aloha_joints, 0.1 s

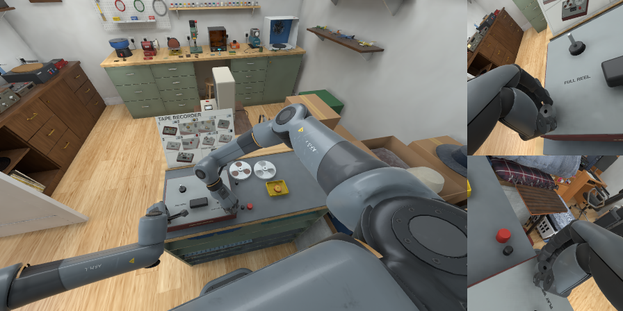R joints 79 31 -115 74 -65 79 22, 401 -105 89, 0 0 -100, -90 -44 0, 16, tips 17 29 123, 25 61 125, 6 61 124, -14 43 56. L joints 45 61 -98 121 4 -74 119, 438 159 90, 0 0 -100, -95 -30 0, 17, tips 17 -29 124, 25 -63 125, 6 -62 125, -13 -56 121. Torso joints 831. Base. Head -19 49. Camera 125 -26 753, 62 -22 -75, -33 -94 0
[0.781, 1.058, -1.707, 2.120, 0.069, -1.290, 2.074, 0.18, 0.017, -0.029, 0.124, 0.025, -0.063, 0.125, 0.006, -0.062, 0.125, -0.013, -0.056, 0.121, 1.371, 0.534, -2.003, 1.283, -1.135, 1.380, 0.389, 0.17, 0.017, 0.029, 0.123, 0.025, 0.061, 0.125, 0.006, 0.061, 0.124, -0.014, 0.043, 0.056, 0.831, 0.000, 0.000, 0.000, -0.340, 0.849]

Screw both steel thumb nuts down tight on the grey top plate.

[0.779, 1.058, -1.711, 2.113, 0.062, -1.279, 2.071, 0.02, 0.019, -0.043, 0.120, 0.024, -0.053, 0.122, 0.006, -0.056, 0.123, -0.014, -0.056, 0.121, 1.438, 0.504, -2.113, 1.288, -1.028, 1.316, 0.357, 0.01, 0.019, 0.049, 0.116, 0.024, 0.050, 0.121, 0.006, 0.054, 0.120, -0.013, 0.043, 0.056, 0.832, 0.000, 0.000, 0.000, -0.339, 0.849]
